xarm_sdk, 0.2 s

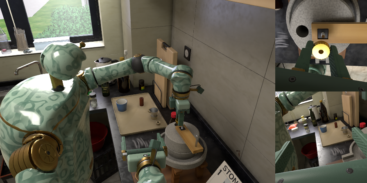R 387 -121 364, -15 99 -7, 99 15 -1, 110. L 548 64 300, 2 1 -100, 8 -100 -1, 30. Base. Camera 399 -670 863, -3 87 -49, 100 2 -3
right.set_servo_cartesian([387.2, -121.1, 363.6, -169.4, -85.8, 87.9])
right.set_gripper_position(850)
left.set_servo_cartesian([548.4, 63.7, 299.7, -179.6, -1.3, 4.3])
left.set_gripper_position(234)
base.move(0.0, 0.0, 0.0)

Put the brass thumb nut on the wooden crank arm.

right.set_servo_cartesian([387.4, -121.7, 363.3, -169.0, -85.8, 87.3])
left.set_servo_cartesian([554.8, 64.3, 298.1, -179.6, -1.2, 4.3])
left.set_gripper_position(0)
